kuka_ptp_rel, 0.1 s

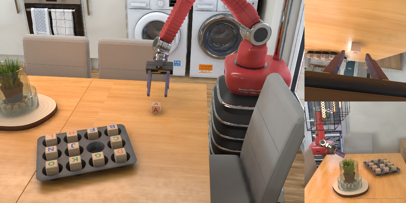R joints 72 37 115 87 52 -145, 398 -471 66, 83 1 -56, -1 100 0, 70. Camera 1772 -320 816, -86 -11 -50, -12 99 -1

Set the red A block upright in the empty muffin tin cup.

PTP_REL {A1 -1.03, A2 0.88, A3 -0.64, A4 1.06, A5 -0.51, A6 -0.25}
